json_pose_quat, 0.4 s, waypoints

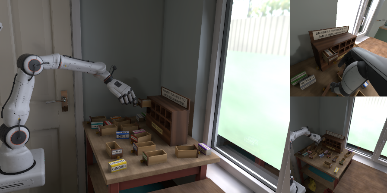R 718 161 172, 40 24 -89, 50 -86 -1, 43, tips 21 22 176, 21 111 178, 9 62 105, -14 58 93, -30 56 84. Base. Camera 217 -1252 600, 39 89 -25, 92 -39 3
{"arm": {"position": [0.718, 0.161, 0.172], "rotation": [0.065, -0.938, -0.252, -0.229], "gripper": 0.043, "thumb": [0.021, 0.022, 0.176], "index": [0.021, 0.111, 0.178], "middle": [0.009, 0.062, 0.105], "ring": [-0.014, 0.058, 0.093], "little": [-0.030, 0.056, 0.084]}, "base": [0.000, 0.000, 0.000]}

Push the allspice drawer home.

{"arm": {"position": [0.731, 0.166, 0.171], "rotation": [0.075, -0.929, -0.283, -0.227], "ring": [-0.014, 0.057, 0.094]}}
